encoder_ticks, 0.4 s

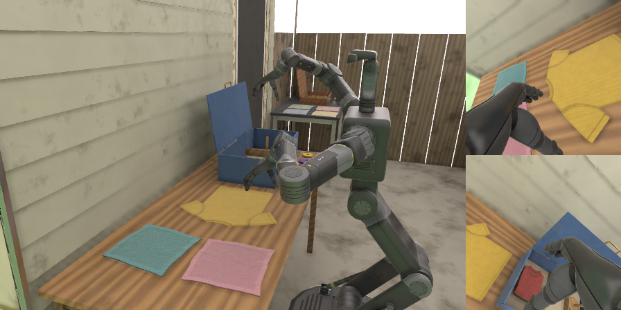R joints 136 44 -99 99 -85 86 -126, 468 -185 1279, 0 0 -100, 100 0 0, 96, tips 15 -12 123, 21 106 124, 4 106 125, -13 107 122, -28 104 102. L joints 66 60 -67 138 51 -91 86, 370 195 978, -7 -13 -99, -98 -20 9, 96, tips 15 12 123, 21 -106 124, 4 -106 125, -13 -107 122, -28 -104 102. Torso joints 319. Base. Camera -1 1545 1572, 33 -89 -31, -94 -35 1
3594,2543,926,3170,1080,3025,619,96,15,-12,123,21,106,124,4,106,125,-13,107,122,-28,104,102,2794,2731,1290,3623,2627,1009,3029,96,15,12,123,21,-106,124,4,-106,125,-13,-107,122,-28,-104,102,319,0,0,2048

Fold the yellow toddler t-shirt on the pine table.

3594,2543,927,3170,1080,3025,619,96,15,-12,123,21,106,124,4,106,125,-13,107,122,-28,104,102,2884,2646,1146,3635,2560,1001,3047,96,15,12,123,21,-106,124,4,-106,125,-13,-107,122,-28,-104,102,319,0,0,2048
